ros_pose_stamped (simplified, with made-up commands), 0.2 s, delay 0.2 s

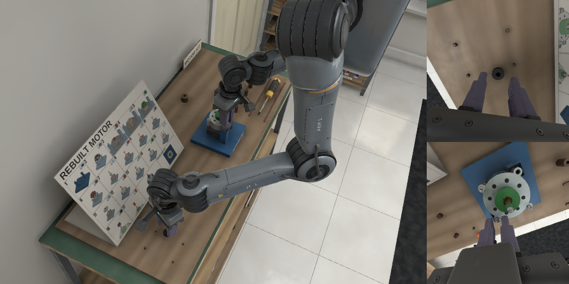R 250 29 140, 0 0 -100, -23 -97 0, 14. L 251 408 58, 0 0 -100, 91 -41 0, 37. Base. Camera -37 849 1087, 23 -59 -78, -90 -44 6
right_pose: {position: {x: 0.2497, y: 0.0285, z: 0.1397}, orientation: {x: 0.993, y: -0.116, z: -0.002, w: 0.000}}
right_gripper: {position: 0.0136}
left_pose: {position: {x: 0.2515, y: 0.4077, z: 0.0579}, orientation: {x: -0.840, y: -0.543, z: 0.001, w: 0.001}}
left_gripper: {position: 0.0367}
base: {forward: 0.0000, left: 0.0000, turn_left: 0.000}

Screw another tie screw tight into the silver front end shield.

right_pose: {position: {x: 0.2492, y: 0.0295, z: 0.1397}, orientation: {x: 0.938, y: 0.346, z: 0.000, w: 0.001}}
left_pose: {position: {x: 0.2516, y: 0.4080, z: 0.0580}, orientation: {x: -0.840, y: -0.543, z: 0.001, w: 0.001}}
base: {forward: 0.0000, left: 0.0001, turn_left: 0.000}
